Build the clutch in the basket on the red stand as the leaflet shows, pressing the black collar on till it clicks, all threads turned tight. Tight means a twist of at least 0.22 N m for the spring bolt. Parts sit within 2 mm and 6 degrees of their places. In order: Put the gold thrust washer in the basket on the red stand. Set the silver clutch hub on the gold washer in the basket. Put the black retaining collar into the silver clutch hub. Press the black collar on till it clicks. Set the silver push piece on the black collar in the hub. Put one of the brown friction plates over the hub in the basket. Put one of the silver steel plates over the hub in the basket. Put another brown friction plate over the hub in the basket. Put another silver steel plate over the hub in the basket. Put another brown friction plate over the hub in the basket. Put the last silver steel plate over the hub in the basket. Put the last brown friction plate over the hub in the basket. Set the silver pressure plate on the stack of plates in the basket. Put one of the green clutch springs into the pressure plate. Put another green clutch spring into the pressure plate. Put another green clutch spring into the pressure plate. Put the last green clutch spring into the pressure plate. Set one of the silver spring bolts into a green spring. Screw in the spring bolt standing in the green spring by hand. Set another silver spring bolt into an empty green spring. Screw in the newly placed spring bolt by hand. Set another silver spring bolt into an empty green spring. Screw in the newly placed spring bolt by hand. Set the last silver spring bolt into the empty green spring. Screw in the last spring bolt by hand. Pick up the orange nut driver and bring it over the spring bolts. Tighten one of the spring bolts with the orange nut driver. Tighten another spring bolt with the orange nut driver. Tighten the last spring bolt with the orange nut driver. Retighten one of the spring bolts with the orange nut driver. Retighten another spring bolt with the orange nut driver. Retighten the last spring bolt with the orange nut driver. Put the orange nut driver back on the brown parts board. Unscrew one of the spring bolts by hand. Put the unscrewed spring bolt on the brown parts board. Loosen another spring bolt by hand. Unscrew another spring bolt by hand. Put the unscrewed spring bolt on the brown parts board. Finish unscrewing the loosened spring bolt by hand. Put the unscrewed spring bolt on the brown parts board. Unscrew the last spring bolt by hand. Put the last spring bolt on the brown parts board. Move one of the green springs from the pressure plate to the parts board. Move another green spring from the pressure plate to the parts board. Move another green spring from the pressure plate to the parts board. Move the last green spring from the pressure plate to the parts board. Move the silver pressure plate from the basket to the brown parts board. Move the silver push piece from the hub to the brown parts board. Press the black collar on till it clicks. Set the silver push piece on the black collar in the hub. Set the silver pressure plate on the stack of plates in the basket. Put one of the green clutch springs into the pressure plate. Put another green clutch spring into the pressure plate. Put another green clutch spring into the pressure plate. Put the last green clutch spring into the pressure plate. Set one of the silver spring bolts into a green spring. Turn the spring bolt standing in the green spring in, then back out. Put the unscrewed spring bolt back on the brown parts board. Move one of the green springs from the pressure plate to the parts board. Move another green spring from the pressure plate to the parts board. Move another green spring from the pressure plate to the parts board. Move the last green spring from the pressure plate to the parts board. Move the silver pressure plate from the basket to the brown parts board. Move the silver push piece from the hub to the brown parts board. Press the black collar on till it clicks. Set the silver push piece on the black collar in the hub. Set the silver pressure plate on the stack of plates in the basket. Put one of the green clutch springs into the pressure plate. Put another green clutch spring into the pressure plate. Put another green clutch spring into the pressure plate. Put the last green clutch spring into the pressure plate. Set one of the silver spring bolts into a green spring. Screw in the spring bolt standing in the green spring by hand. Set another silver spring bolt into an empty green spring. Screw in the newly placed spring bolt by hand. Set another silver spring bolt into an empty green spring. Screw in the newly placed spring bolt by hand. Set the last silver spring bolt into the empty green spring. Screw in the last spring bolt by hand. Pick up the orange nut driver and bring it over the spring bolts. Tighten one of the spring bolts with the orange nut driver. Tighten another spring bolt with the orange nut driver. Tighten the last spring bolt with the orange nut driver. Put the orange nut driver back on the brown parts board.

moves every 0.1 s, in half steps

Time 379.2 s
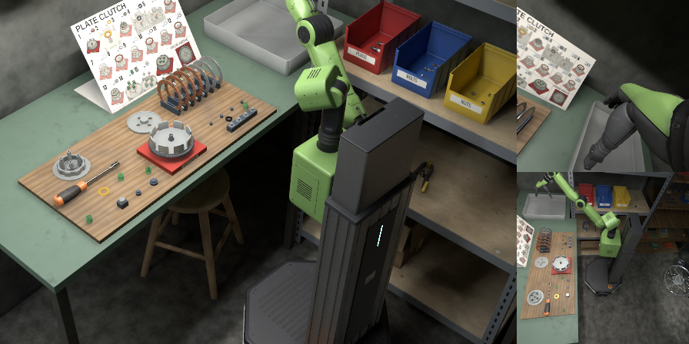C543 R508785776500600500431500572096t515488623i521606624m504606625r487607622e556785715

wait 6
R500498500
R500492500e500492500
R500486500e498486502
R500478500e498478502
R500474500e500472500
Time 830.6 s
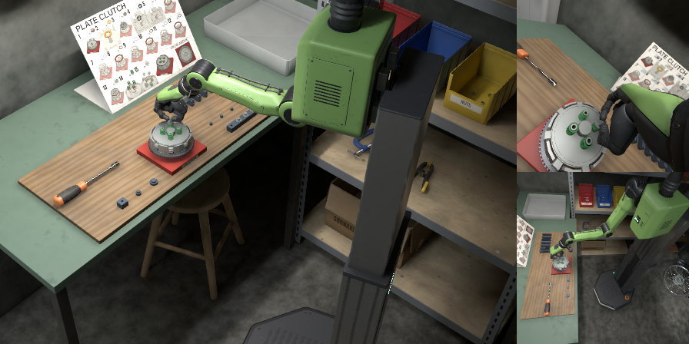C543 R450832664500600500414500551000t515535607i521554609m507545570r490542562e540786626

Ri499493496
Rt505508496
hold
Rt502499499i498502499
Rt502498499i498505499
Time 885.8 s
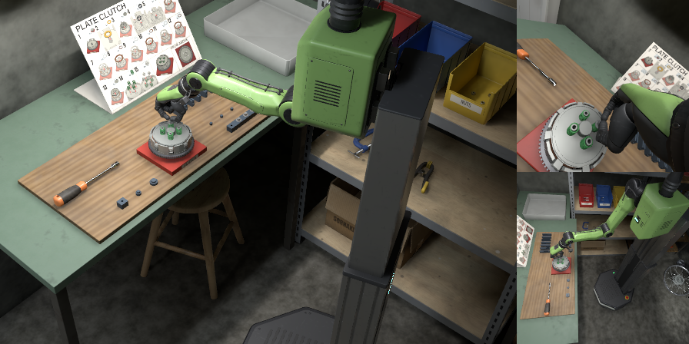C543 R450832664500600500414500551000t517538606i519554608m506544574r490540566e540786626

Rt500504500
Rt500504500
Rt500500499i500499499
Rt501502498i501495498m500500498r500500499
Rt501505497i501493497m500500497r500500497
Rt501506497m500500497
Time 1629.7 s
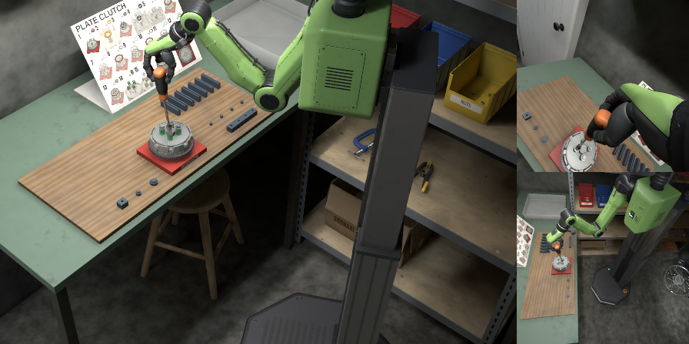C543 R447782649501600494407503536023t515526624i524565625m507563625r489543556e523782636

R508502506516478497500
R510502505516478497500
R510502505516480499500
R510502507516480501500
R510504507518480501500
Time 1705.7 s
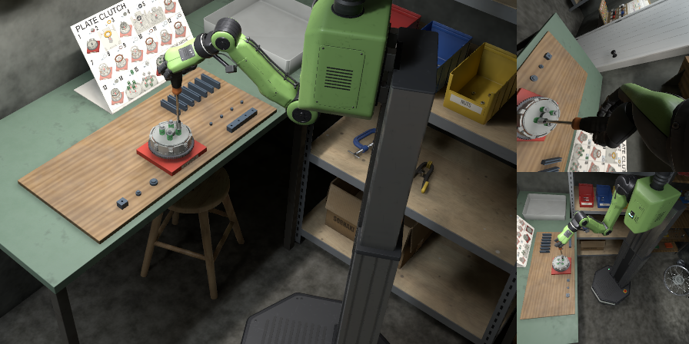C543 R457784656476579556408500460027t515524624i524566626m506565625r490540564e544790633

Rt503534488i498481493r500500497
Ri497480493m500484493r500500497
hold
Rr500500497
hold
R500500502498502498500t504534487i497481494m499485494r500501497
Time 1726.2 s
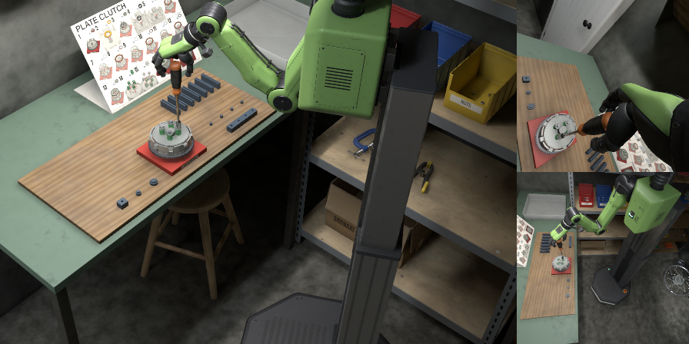C543 R456783657501597525400500506052t515513624i523580625m506581625r490540566e532785640

R500502496522470499500
R502502496522470501500
R502500496522470503500
R504502496524470503500
R504502496524472505500
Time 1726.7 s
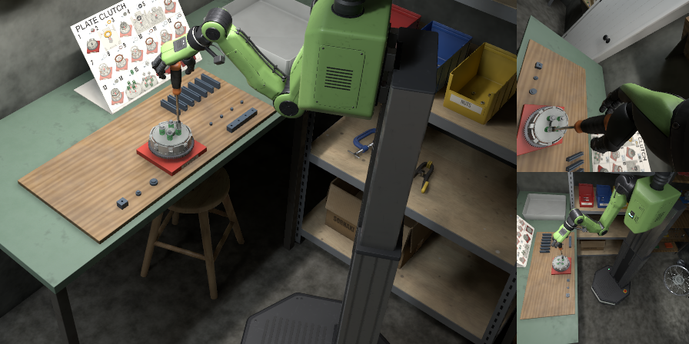C543 R456783657491590543402500479052t515513624i523580625m506581625r490540566e536787637

R504502496524474507500
R504502496522476507500
R504504496522478507500
R502502496516484507500
R500500498512490505500
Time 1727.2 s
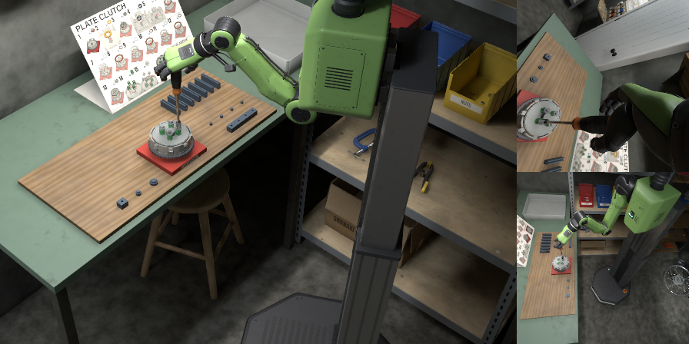C543 R457783656476580556408500461052t515513624i523580625m506581625r490540566e543789633

hold
R500502500502498500500
hold
hold
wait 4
Rt500505500i501495500m500495500
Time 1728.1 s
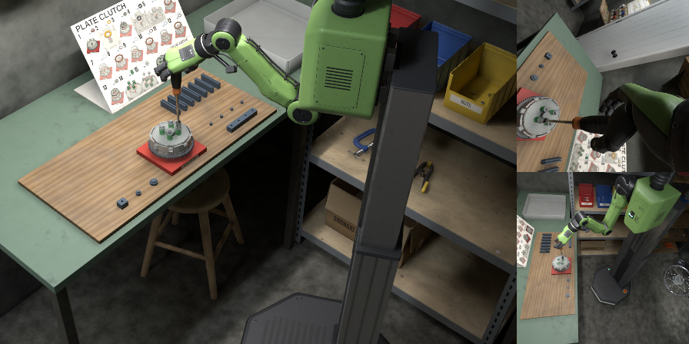C543 R457784656475579557408500460052t515513624i523580625m506580625r490540566e545790633

hold
Rt500505500
Rt500504500i500496500m500495500
Rt500504500i500496500
Rt500504500i500496500m500496500
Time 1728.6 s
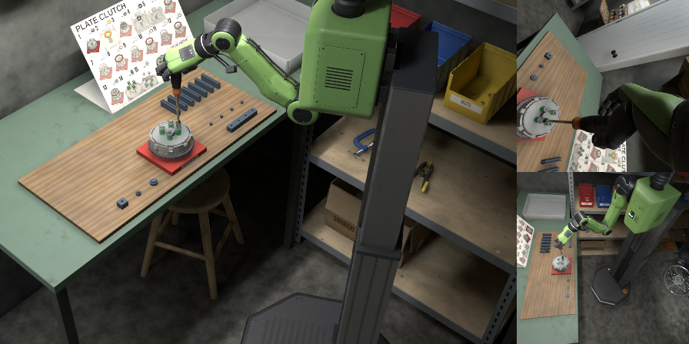C543 R457784656475579557408500460037t515520624i524573625m506572625r490540566e545790633

Rt500504500i500496500m500496500
Rt500504500i500496500m500496500
Rt500504500i500496500m500496500
Rt500504500i500496500m500496500
Rt500499500i500501500m500496500
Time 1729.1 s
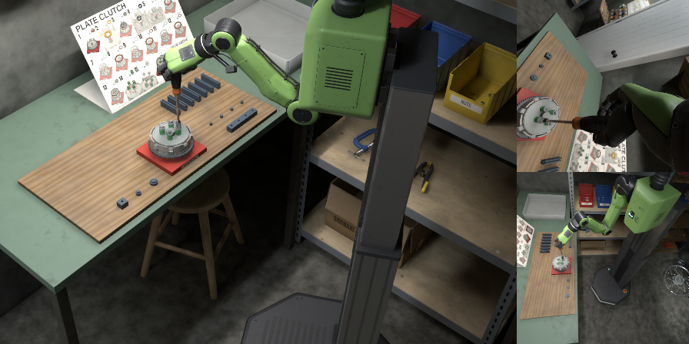C543 R457784656475579557408500460028t515524625i524569625m506566625r490540566e544790633

Rm500496500
Rt500501500i499500500m500501500
Rt501515497i499493499m500496498r500500499
Rt502528492i498487497m500490496r500500497
Rt503534487i498483495m499484493
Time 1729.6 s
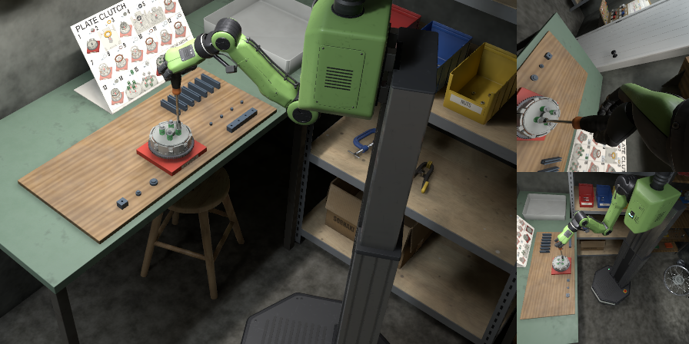C543 R457784656475579557408500460025t515527624i524568625m506565625r490540564e544790633

Rr500500497
Ri498482494m499484493r500500497
R500498500
Rr500500497
hold
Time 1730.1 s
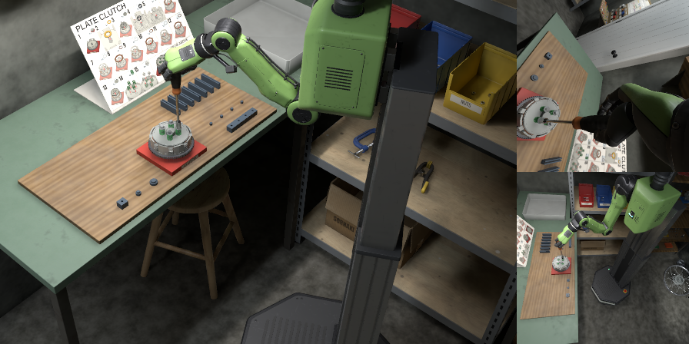C543 R457784656476579557408500460024t515527624i524568625m505565625r490540559e544790633

R500498500498502500500t504532487r500501497
R500498500494504498500
R498498502490510497500
R496498504486514493500r500501499
R496498504482520493500
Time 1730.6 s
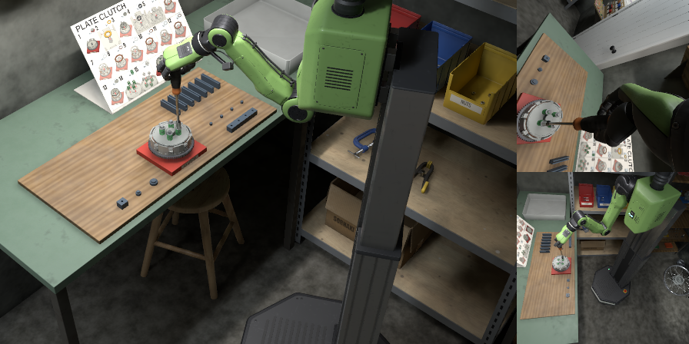C543 R456784656483584552405500467024t515527624i524568625m505564625r490542557e541789634

R496498502480522493500
R498498502482520495500r500501499
R500498500488514497500
R500498500492510498500
R500498500494508498500
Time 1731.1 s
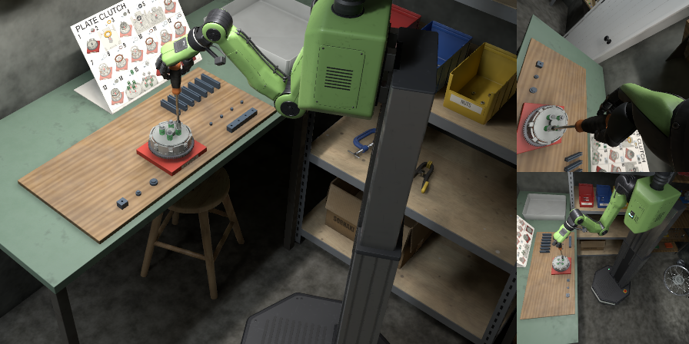C543 R456784657492590543402500481023t514528624i524568625m505564624r490543556e537787637

R498498500494508498500
R498498498492508498500
R498498498490512499500
R498498500486518499500
R500500500500500500500
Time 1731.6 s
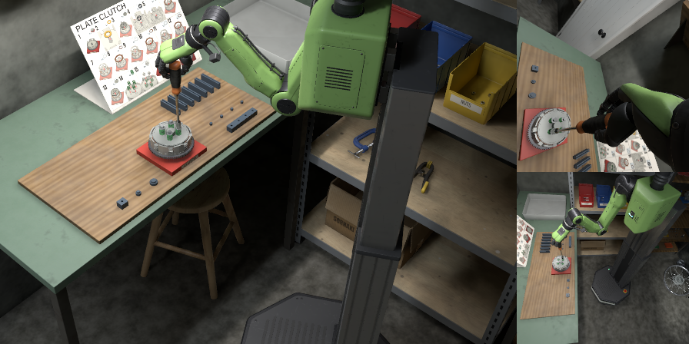C543 R456784657497593536400500491023t513528624i524567625m505564624r490543556e534786638

hold
R502500496
Rt507532487i497482494m501486495
hold
hold
hold
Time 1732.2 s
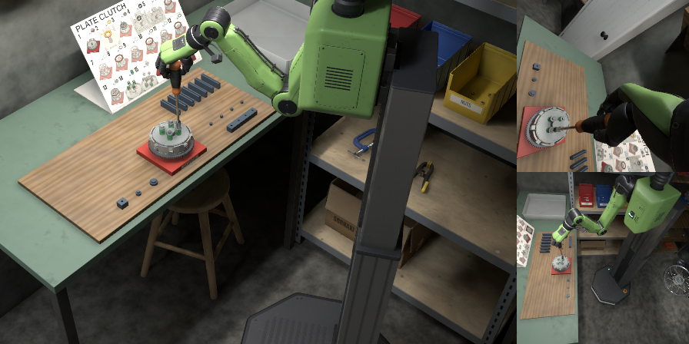C543 R456784657495592539401500486023t515527624i524567625m507564624r490543556e535787638

Rt505531488
Rt504523492i497486496m499490497
Rm499491497
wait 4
R500500496
hold
hold
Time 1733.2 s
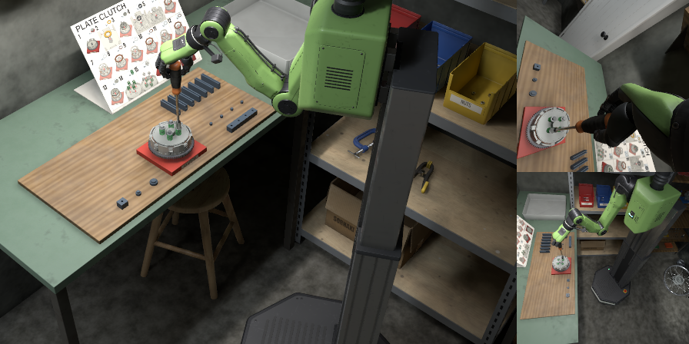C543 R456784657495592539401500486024t515527624i523568625m506564624r490543556e535787638

R498500498496504500500
R498500498494508500500
R498500500490512499500
R498500500488516499500
R498500500488516501500
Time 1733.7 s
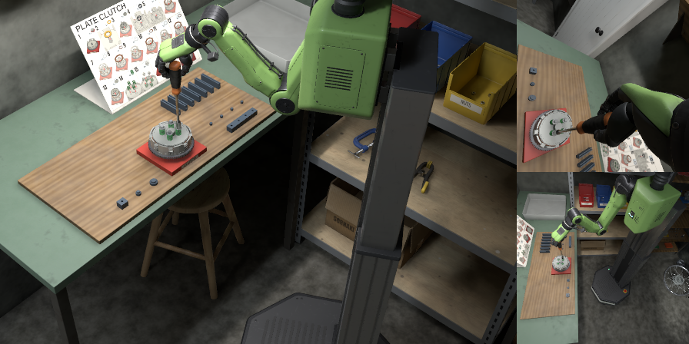C543 R456784657499595532400500496023t515527624i523567625m506564624r490543556e533786639

R500500500488518501500
R500500500488518501500
R498500500488518501500
R498500500488518501500
R498500500488518501500
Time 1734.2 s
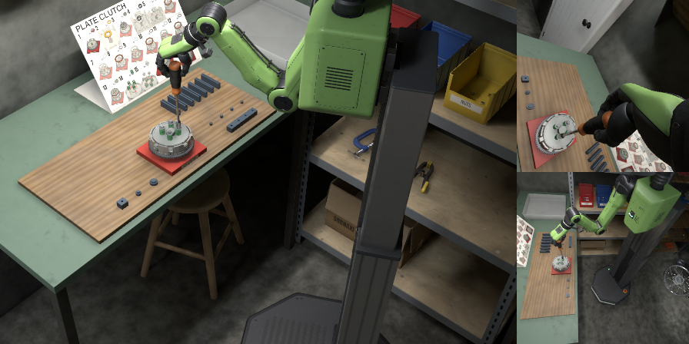C543 R456784657502598522401500511023t515527624i523567625m506564624r490543556e532785640

R498500500488518501500
R498500500488518501500
R500500500490514503500
R500500500492512502500
Rt505523493
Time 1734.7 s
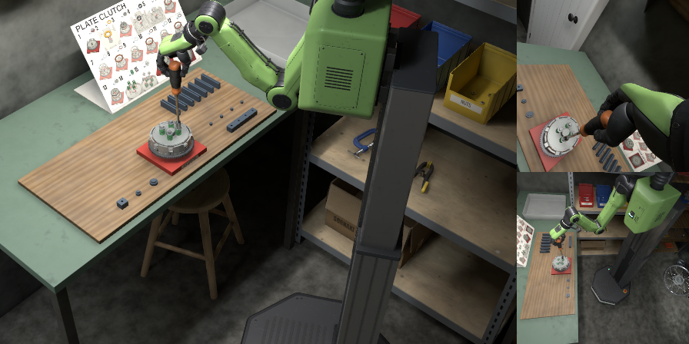C543 R456784657503599513403500524023t515527624i523567625m506564624r490543556e531785642

hold
hold
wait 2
Rt506530489i498483495m499488496
Rt506531487i498482494m499487495
Rt506533487i498481494m499486495
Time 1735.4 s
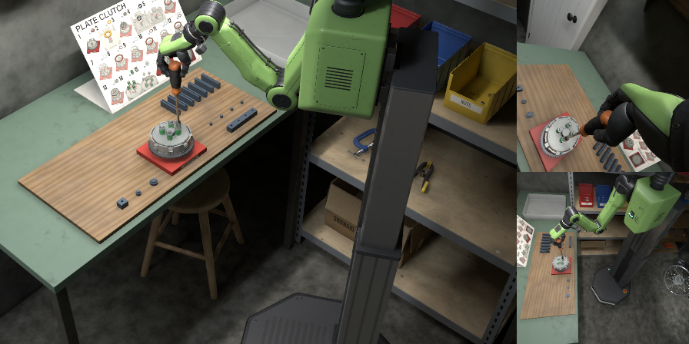C543 R456784657503599513403500524022t515528624i523567625m506563624r490543556e531785642

hold
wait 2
R500500498498504500500
R500500498496506502500
R498500498494508502500
R498500500494510502500
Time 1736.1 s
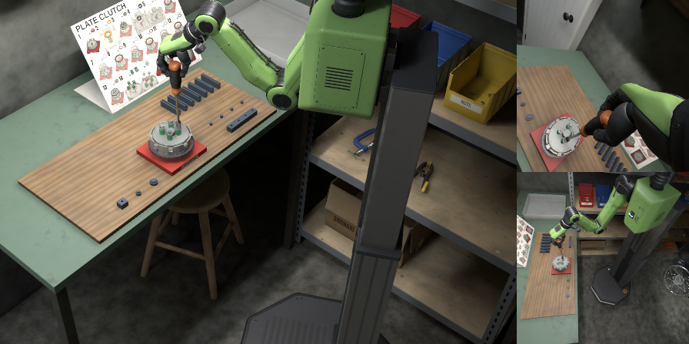C543 R456784657503599511404500528022t515527624i523567625m505563624r490543556e531785642

R500500500492512502500
R500500500492512502500
R500500498492510502500
R498500498494510502500
R498500498494510502500
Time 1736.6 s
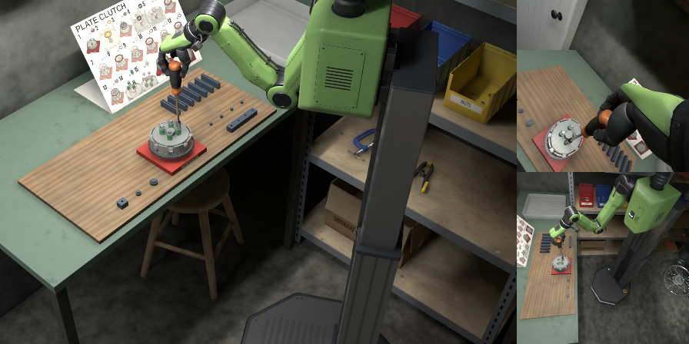C543 R456784657502600505407500537022t515527624i523567626m505563624r490543556e531785643

R500500498492512504500
R500500498494510504500t504533487i498480493m500488496
R500500498494508502500
hold
hold
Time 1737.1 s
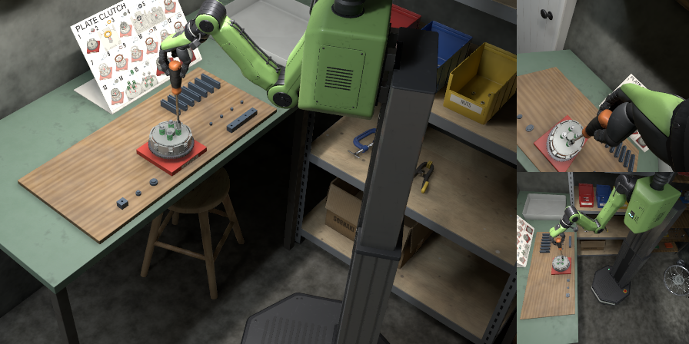C543 R457784658501600501410500544022t514527624i524566625m506563625r490543556e532785644

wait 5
R498500496
hold
hold
R498500496496504502500
R498500496494510504500
R500500496490516507500t507533487
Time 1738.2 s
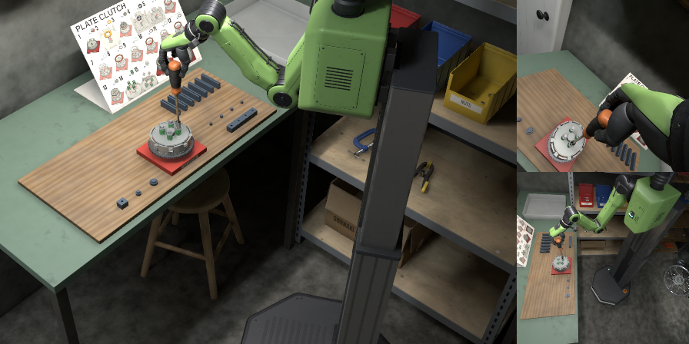C543 R456784657499600498412500547022t513527624i524566625m506563625r490543556e532785644

R502500498486520509500
R500500498488518507500
R500500498492514504500
R498500498494510504500
R500500496494508504500
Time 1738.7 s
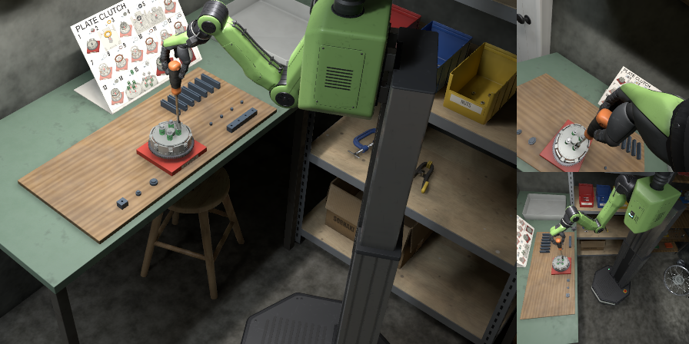C543 R456784657494599491419500558022t514527624i524566625m506563625r490543556e534785644

R500500496494508504500
R500500498494508504500
R500500498494508504500
R500500498494508504500
R500500496494508504500
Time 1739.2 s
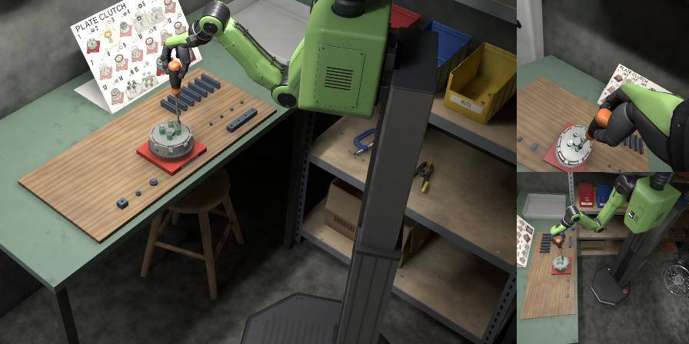C543 R457783657490599488423500564022t515527624i524566625m506563625r490543556e535785645

R500500496494508506500
R500500496494510506500
R500500498494510506500
R500500498490514509500
R500500496487520513500
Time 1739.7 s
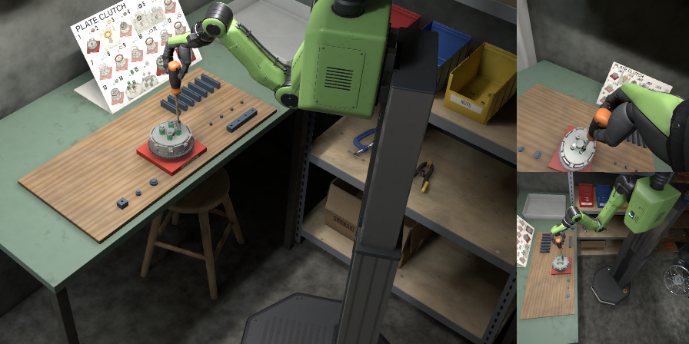C543 R457783657483597483430500572022t515527624i524566625m506563625r490543556e537786645

R502502496485522515500
R504502498485522517500
R502502498489516515500t507537484i497478491m500485494
R500502498493510510500t508541480i496476490m500483493
R500502498494508506500t509545477i496475489m500481492
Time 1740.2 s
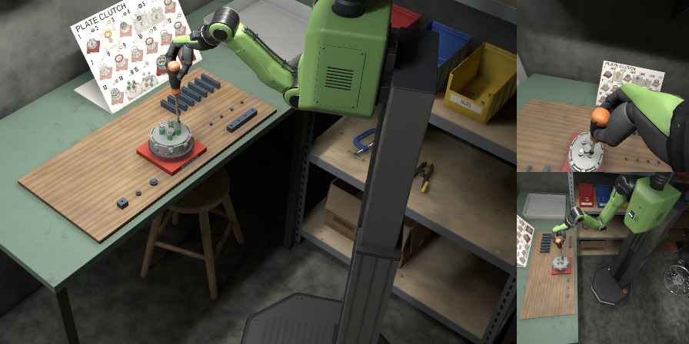C543 R457784657469593478441500581021t515528624i524565625m506563625r490543556e543787645

R500500496494506506500t508539483i496478491m499484494
R500500496494506508500t507537484i496479491m499485494
R500500496494506508500t506533487i495481493m499487495
R500502496494506508500t507537484i497479492m500485494
R500502496494506508500t508541480i498477490m499483492
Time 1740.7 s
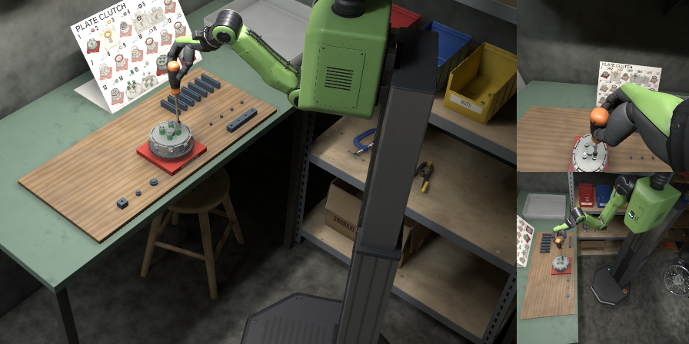C543 R457784657463590476446500584022t515528624i524566625m506563625r490543556e546788646

R500502496494506508500t508544477i497475489m499481491
R500502498494506508500
R500502498494506508500i496475489
R500502498494506508500m499480491
R498502496494506508500
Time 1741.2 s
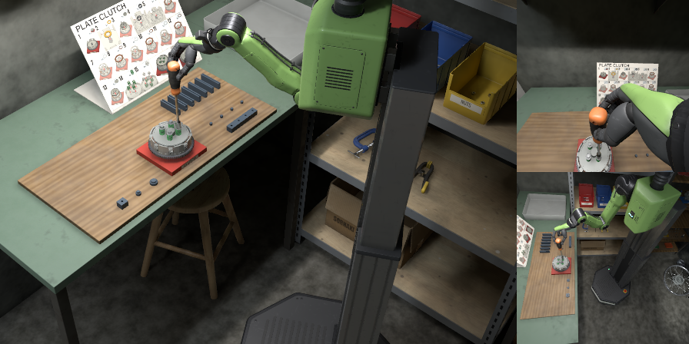C543 R457784657456586475450500587021t515528624i527565625m507563625r490543556e550788646

R498502496495504510500t508538483i494478491m498483494
R498500496495504510500t507536484i493479491m498484494
R500500500500500498500t507532487i494481492m498486495
hold
hold
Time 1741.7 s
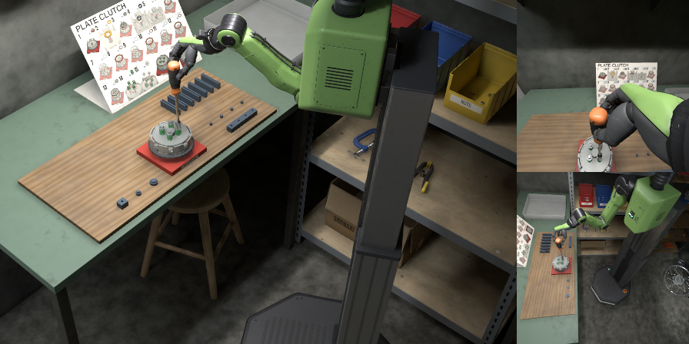C543 R457784658455586475451500587022t515528624i525566625m506563625r490543556e550788646

Rm500487495
hold
Rt508536484i496479491m500485494
Rt508541481i496476490m499483493
Rt509544477i496474489m499480491
hold
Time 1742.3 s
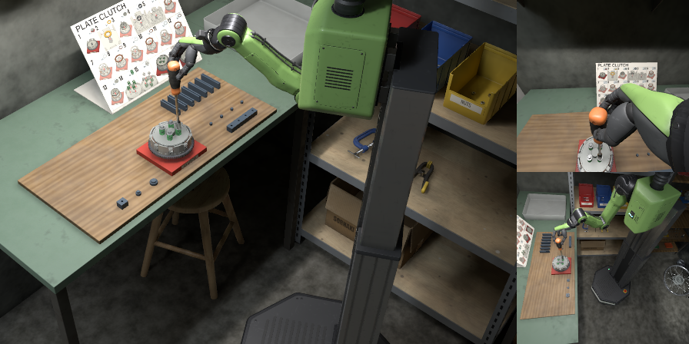C543 R457784657455586475451500587021t516528624i528565625m505563625r490543556e551788646

Rt508540481i493477490m500484493
Rt506537484m500486494
Rt506540481i488475488m500483492
Rt506535485i492477490m500486494
R502502498500500502500t505534486i496478491
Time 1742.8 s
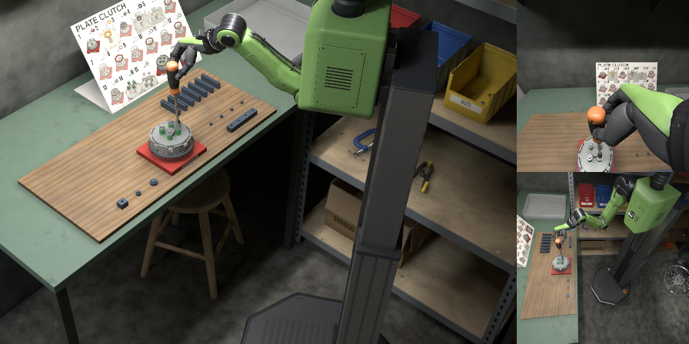C543 R457784657455586475451500587020t518528624i519565625m506562625r490543556e550788646

R508504500502500500500t505538483m500485493
R508504500t504539482i499478491m500485493
Rt503529489i499483494m500489495
R500502498t501513497i499493498m499495498
Rt500499500i499500500m499500500
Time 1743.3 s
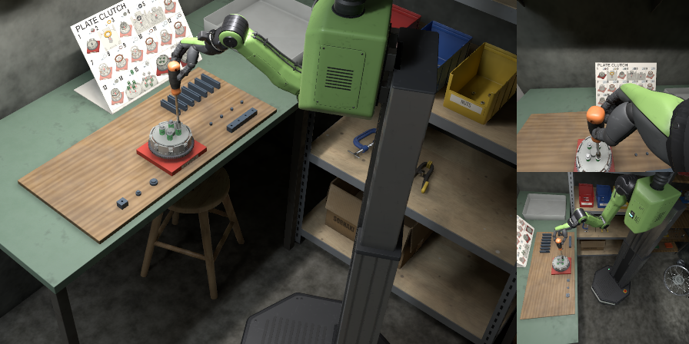C543 R458784658455586475451500587021t518528624i522566625m507562625r490543556e552788647

Rt500498500i499502500m499502500
Rt500497500i499503500m500504500
Rt500497500i499504500m500505500
Rt499491500i501510500m500511500r500499504
Rt498489500i502512500m500514500r500498506
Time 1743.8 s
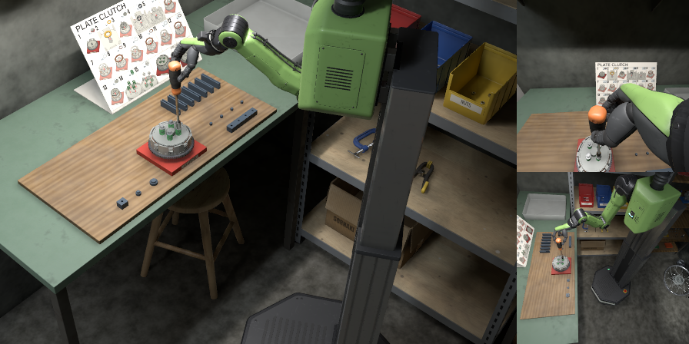C543 R458785658455586475451500587033t518522624i521572625m506569625r490542556e552788646

Rt498491500i502508500r500497507
Rt498496500r500499505
Rr500500504
hold
Rr500500502
